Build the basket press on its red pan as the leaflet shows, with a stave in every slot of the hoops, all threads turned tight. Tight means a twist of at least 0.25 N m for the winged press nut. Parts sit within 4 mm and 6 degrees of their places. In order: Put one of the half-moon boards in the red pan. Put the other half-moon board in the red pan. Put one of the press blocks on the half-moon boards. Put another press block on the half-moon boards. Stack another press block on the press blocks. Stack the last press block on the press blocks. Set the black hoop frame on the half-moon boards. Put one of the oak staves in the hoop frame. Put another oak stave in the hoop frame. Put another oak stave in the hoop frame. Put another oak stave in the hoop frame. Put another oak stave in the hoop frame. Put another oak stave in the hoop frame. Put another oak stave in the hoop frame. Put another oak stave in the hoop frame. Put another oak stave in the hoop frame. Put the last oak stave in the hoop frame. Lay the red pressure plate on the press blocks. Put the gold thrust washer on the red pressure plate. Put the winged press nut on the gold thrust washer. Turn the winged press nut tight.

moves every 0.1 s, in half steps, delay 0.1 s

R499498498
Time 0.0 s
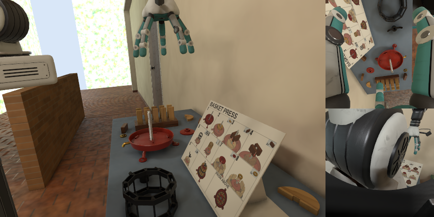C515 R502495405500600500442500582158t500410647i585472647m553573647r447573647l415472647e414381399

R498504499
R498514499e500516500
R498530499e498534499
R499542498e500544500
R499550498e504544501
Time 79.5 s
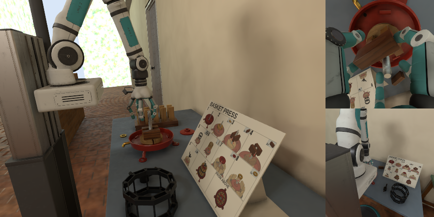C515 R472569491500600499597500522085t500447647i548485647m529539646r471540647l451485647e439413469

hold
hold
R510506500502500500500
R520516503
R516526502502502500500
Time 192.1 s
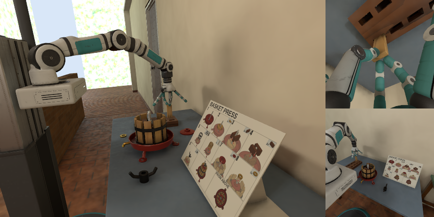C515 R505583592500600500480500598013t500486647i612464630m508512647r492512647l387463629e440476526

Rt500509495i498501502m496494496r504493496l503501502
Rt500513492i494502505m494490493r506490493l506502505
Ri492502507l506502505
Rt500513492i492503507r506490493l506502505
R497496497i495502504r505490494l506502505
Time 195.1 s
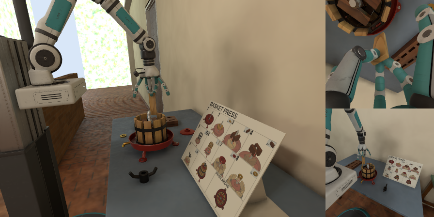C515 R480546512500600501508499600009t500488646i589471645m507511646r493510646l411471645e413413481

R497496485
R499498496
hold
hold
hold
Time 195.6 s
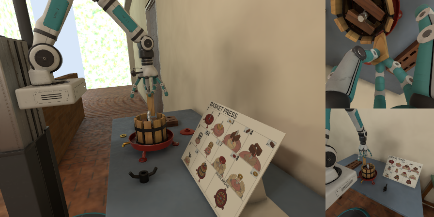C515 R480546510500600500509500600009t500488646i589471645m507511646r493510646l411471645e413412480

R498508498498500500500
R498520500
R500532500
R498540498m497489494r503489494
R498546498
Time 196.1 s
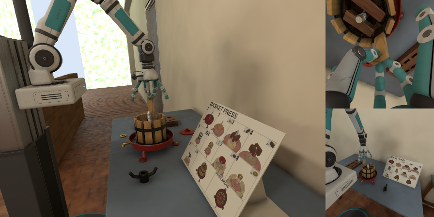C515 R480553511500600499509501600009t500488646i589471645m507511646r493510646l411471645e418415482

R497548497
R498550498
R498550498
R498544498
R498538498
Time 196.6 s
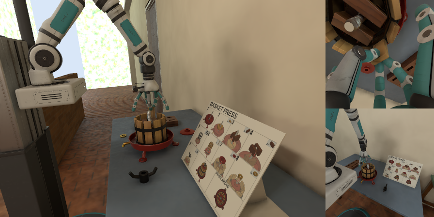C515 R480567511500600499509501600009t500488646i589471645m507510646r493510646l411471645e426421486

R498530498
R498520498
R498510498
hold
hold
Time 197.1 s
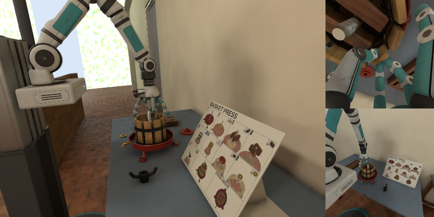C515 R480572511500600499509501600009t500487646i589471645m507510646r493510646l411471645e430424488

hold
R498498498t500507496m499495497r501495497
R498500498t500500499m500499500r500499500
Rt500499500m500501500r500501500
Rm501501500r499501500
Rt500499500
Rm501501500r499501500
Rt500495500i502500499m503504500r496504500l498499499
Rt500493500i512496494m505506500r495506500l488496494
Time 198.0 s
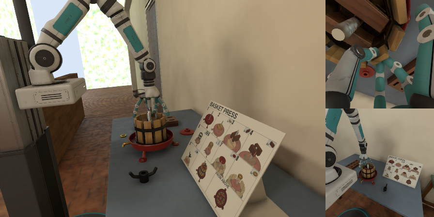C515 R480573511500600499509501600014t500485647i589471645m508512646r492512646l411471645e430424488

Rt500496500i513496492m503503500r497503500l484495491
R498480498i513496492l483494488
R498452498t500498500i512496491m502502501r498502501l487496490
R506428501t500494500i510497492m504505500r496505500l491497493
R518418510500498500500t500490500i508497493m506508500r494508500l494498495
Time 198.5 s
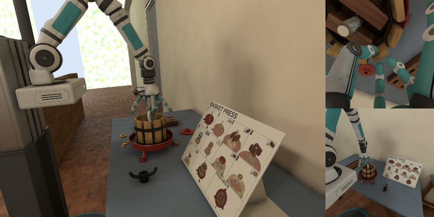C515 R481563511500600499509501600028t500478647i607465634m513518647r487518647l390464631e424420485

R544452524500496500500t500489500i505498495m506509500r494509500
R573510541500494500500r495507500
R589550551500494500500
R591560551500494500500i501500500
R587560549502494500500m501501500
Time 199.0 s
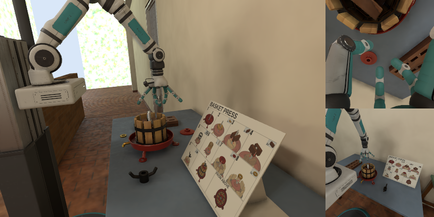C515 R498564521500600499504501600049t500467647i612463629m519526647r481526646l388463630e436430492

R585560548502494498500
R585562548502492498500
R585566548502494498500
R577574542500494498500
R564584535
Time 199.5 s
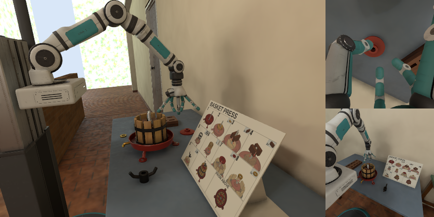C515 R522582535499600499498501600050t500467647i613463629m519527647r481527646l387463629e452458501

R542580524503498497500
R520566511503498497500
R505540503
R500516500
hold
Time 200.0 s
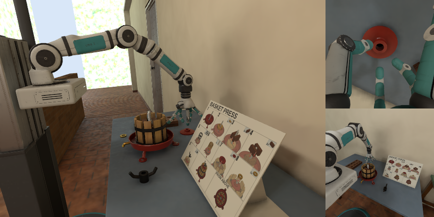C515 R530599540500600500496500600050t500467647i613463629m519527647r481527646l387463629e456475503

hold
hold
hold
R498514498
R498530498
R498538498
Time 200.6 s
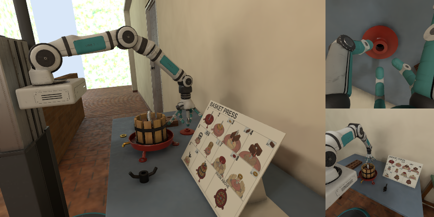C515 R530601540500600500496500600050t500467647i613463629m519527647r481527646l387463629e457478503

R498536498
R497530497
R498520498500500500500
R498510498
hold
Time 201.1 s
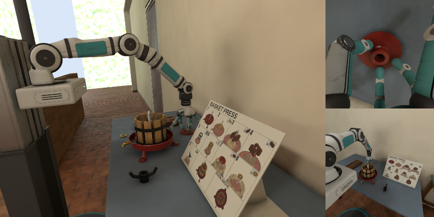C515 R530610540500600500496500600050t500467647i613463629m519527647r481527646l387463629e458484504

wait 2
Rt500502500m499498500r501499500
R498500498t500505500m497496500r503496500
Rt500505500
Rt500505500m497496500r503496500
Rt500505500m497496500r503496500
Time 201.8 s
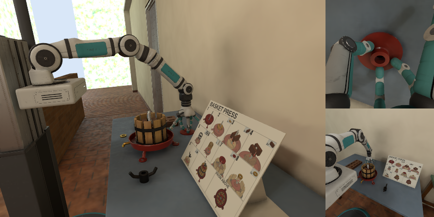C515 R530610540500600500496500600042t500471647i613463629m517524647r483524646l387463629e458484504

Rt500505500m497496500r503496500
Rt500505500m497496500r503496500
Rt500505500m497496500r503496500
Rt500500499m500499500r503496500
Rt500504498m498497498r502498499
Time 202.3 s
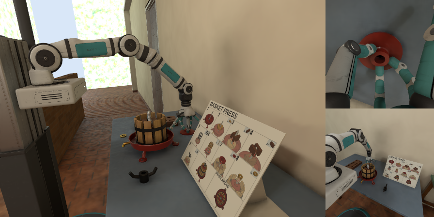C515 R530610540500600500496500600032t500476647i613463629m515520647r486519647l387463629e458484504

Rt500512494i498501502m494491495r505493495l502501502
Rt500519491i495502505m490487492r508488492l505502505
Rt500520489i493502506m489485491r510486491l508503507
Ri493502506l507502506
Ri494502505l506502505
Ri494502505l506502505
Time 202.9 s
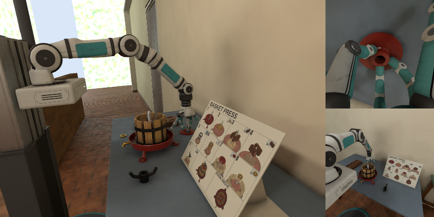C515 R530610539500600500496500600029t500478646i605466636m514519646r487518646l395466636e458484504

hold
hold
R496468499
R492434498
R483400494
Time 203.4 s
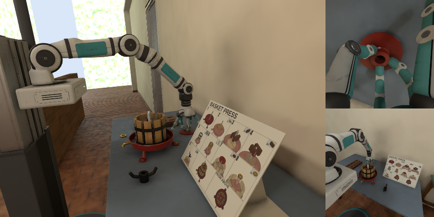C515 R529606540500600500496500600029t500478646i601467639m514519646r487518646l400467640e457478503

R466386488500502500500
R449384482
R434394477500504502500
R421404468500506502500
R417412459
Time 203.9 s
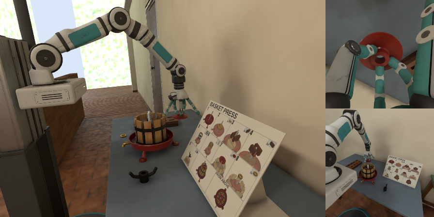C515 R516578535500600500498500600029t500478646i601467639m514519646r487518646l400468640e446446499

R415420448500504502500
R416428438500506502500
R420432428500506502500
R424434421500506502500
R431438415500506502500
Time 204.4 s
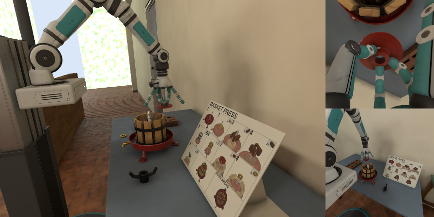C515 R494559519500600500503500600029t500478646i601467639m514519646r487518646l400468640e427421487

R439442408500506502500
R447460400500506502500
R457484402500506500500
R472516432
R487536466498502502500
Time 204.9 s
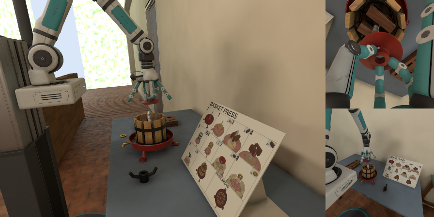C515 R479550495500600501508499600029t500478646i601467639m514519646r487518646l400468640e414412475

R497526487
R499506496
hold
hold
R498508498
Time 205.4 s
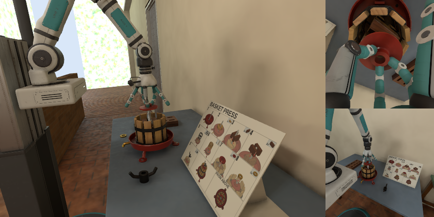C515 R478555493500600500509500600029t500478646i601467639m514519646r487518646l400468640e416413475

R499524496t500518490i499500501r511487491
R499534496
R498536498
R498538498
R498538498
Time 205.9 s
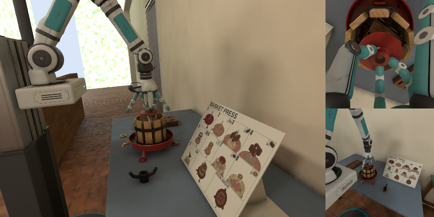C515 R478564492499600500509500600029t500478646i599468641m514519646r487518646l400468640e424418477

R498532498
R498522498
R498510498
hold
hold
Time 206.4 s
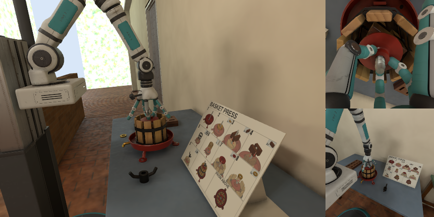C515 R478571492500600500509500600029t500478646i598468641m514519646r487518646l400468640e428421478

R498498498t500514493m492488494r508490494
R498500498t500505498i501500500m497496498r503497498
Rt500499500m500501500r500501500
hold
Rt500499500m501501500r500501500
Ri499500501r499500500
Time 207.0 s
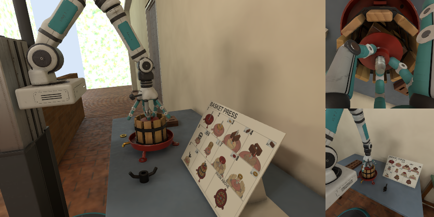C515 R478571492500600500509500600033t500476647i599468641m515521647r486520646l400468640e429421478

Rt500497499i500500501m502502499r498502499
Rt500492499i504499497m504506499r496505499l496499497
Rt500492500i507498494m505506500r496506500l493498495
Ri509497493m503504501l490497492
Rm501501501l491497492
Ri511496491
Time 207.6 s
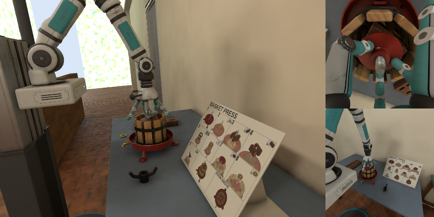C515 R478571492500600500509500600048t500468647i604466637m519527647r482525646l392465633e429421478

R498500500i509497492
Rl496499496
hold
Ri503499497
hold
Ri503499497
hold
hold
hold
hold
Rm499500500
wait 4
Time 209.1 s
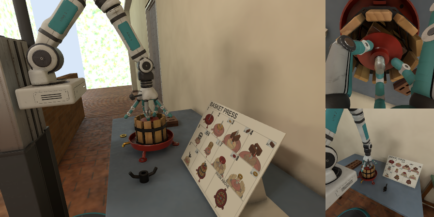C515 R478571492500600500509500600048t500468647i611464631m519526647r482526646l391465633e429421478

hold
R498474498
R498446498m500501500
R498422498500500498500
R498412498m501500500
R498422498
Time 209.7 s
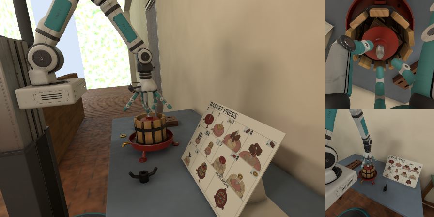C515 R478556492501600500509500600048t500468647i611464631m519526647r482526646l391465633e417413475

R498444498
R500472498
hold
hold
hold
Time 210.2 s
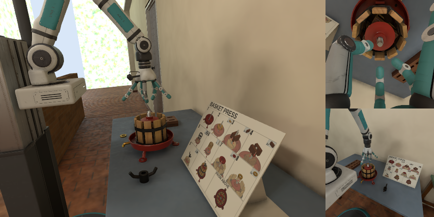C515 R478549492500600500509500600048t500468647i611464631m519526647r482526646l391465633e412411474

hold
Rt500492503m505507503r495507503
Rt500473505m515522505r484522505
Rt500453503m524533503r474536503
Rt500452498m529540498r473537499
Rt500468495m522530495r480528496
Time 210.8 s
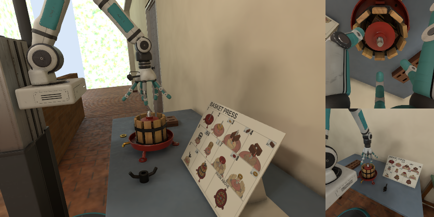C515 R478549492500600500509500600126t500426651i611464631m540556652r459556651l391465633e412411474

Rt500484495r488517495
Rr494508497
hold
hold
B495496500
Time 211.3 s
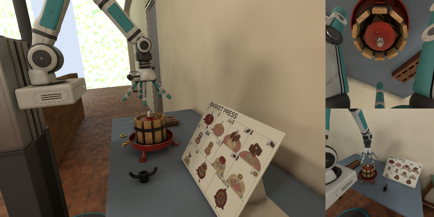C515 R478549492500600500509500600158t500410646i611464631m553573647r448573647l391465633e412411474

B484487501
B473478502
R492494490 B466472502
B466471501
B471476501
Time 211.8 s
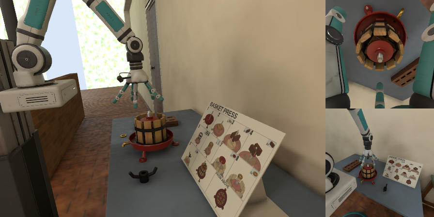C515 R466548478500600500509500600158t500409646i611464631m553573647r447573647l391465633e400411459

B481485501
hold
hold
hold
hold
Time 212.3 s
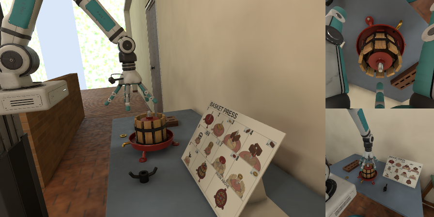C515 R463549474500600500508500600158t500409646i611464631m553573647r447573647l391465633e397411455

hold
R483502521500498500500t500502500m499499500
R471510553500496500500t500505500m497496500r502497500
R459516579500494500500t500508500m495494500r504494500
R449520595500494500500t500510500m494492500r506492500
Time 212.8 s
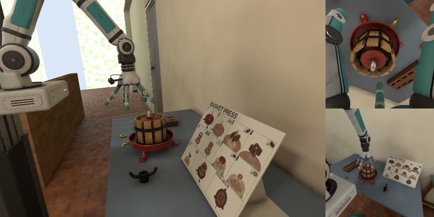C515 R458551485500600500506500600155t500414647i611464631m550569647r450570647l391465633e396411459

R445522602502494500500t500511500m494492499r506491499
R445522602502492500500t500509500m494491499r506491499
R445524602502492500500t500507500m494491500r506491500
R446530600502494500500t500505500m494491500r506491500
R449540597502494500500t500505500m494491500r507491500
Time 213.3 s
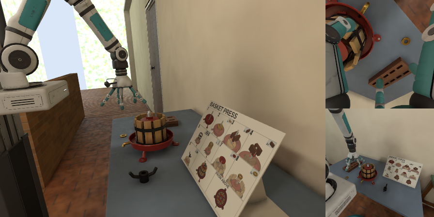C515 R442559516500600499499501600122t500429647i611464631m540555647r460555647l391465633e396415473

R452554591502494500500t500506500m493491500r507491500
R457570580502494500500t500507500m493491500r507491500
R463584569502494500500t500508500m493490500r507490500
R470598557t500508500m493490500r507490500
R476608542504496499500t500509500m493490500r507490500
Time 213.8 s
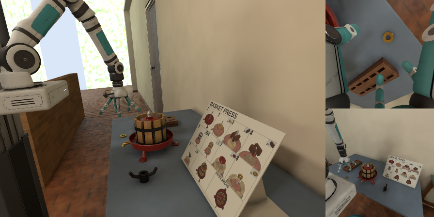C515 R432583537500600499494501600093t500439647i611464631m530541647r470541646l391465633e401429494

R483610527t500508500m493490496r507490497
R490606516502498500500t500509500m493490492r507490493
R494586507t500509500m493491490r507491490
R498560501t500511499m497496494r503496494
R500530498t500511495m497497494r502497494
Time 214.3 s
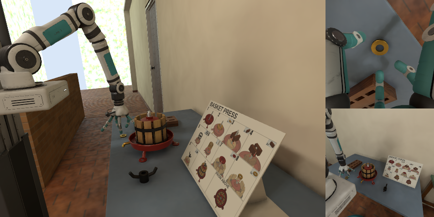C515 R430606540500600500493500600062t500454646i611464631m521529637r479529638l391465633e408448508

Rt500512491r502498496
Rt500510490m499498497
R499498498t500505495
Rt500504496
R498512500t500503500i501500499m498498499r501498499l497499497
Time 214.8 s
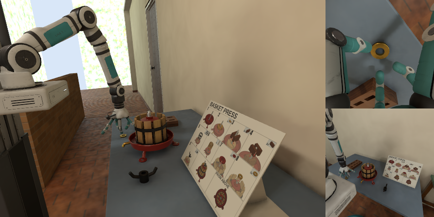C515 R430607540500600500493500600051t500466636i611464630m520527634r481527634l391465633e408449509

R500528500t500498501m499500500r500499500
R500536500t500500498
R499532498t500500498i503499497m501501500r499501500l496498496
R499524498t500502497
R499516498
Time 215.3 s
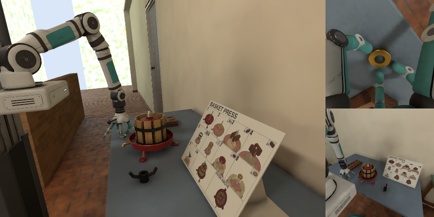C515 R430615540500600500493500600050t500467634i611464631m519527634r481527634l390464632e410456512

R499508498
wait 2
Rt500502499i501500499m498497499r502497499
R499502498t500504499m497496499r503496499
hold
R499502498t500503500m497496500r503496500
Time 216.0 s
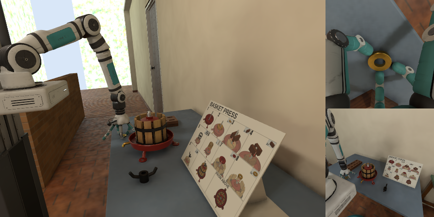C515 R430616540500600500493500600044t500470632i611464631m518524632r482524632l389464631e410457512

Rm497497500r503496500
R499502498m497497501
Rt500496501m499499500r503497500
Rt500501500r500500501
Rt500505498i501500499m498498498r502498498l500501500
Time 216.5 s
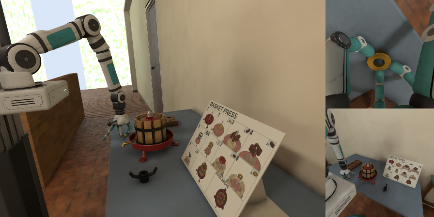C515 R430616541500600500493500600037t500471632i611464631m515521632r485520632l389464630e410457512

Rt500509496i498501502m496495497r503496497l503501503
R499504496t500510495i495502505m495494496r504494496l506502505
Ri493502505l507502506
Rt500508496i493502505m495493496r504494496l508502506
Ri494502505l506502505
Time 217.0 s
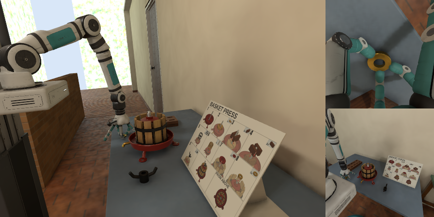C515 R430616540501600500493500600035t500474631i603467637m515521631r486520631l392465633e410458512

Ri493502504l507502505
R499488498i493502504
R499462498
R503434497i494502503r505494496l506502504
R512404494500502500500i494502503l506502504
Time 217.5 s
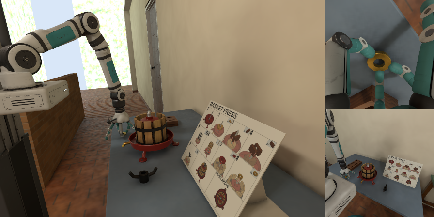C515 R431609540500600500493500600035t500474632i595469642m514520631r485520631l398467638e409451509

R520386492i494502503l507502504
R534384487500502502500l507502504
R549392483500504502500
R564402474500504500500l506502503
R574414464500506500500
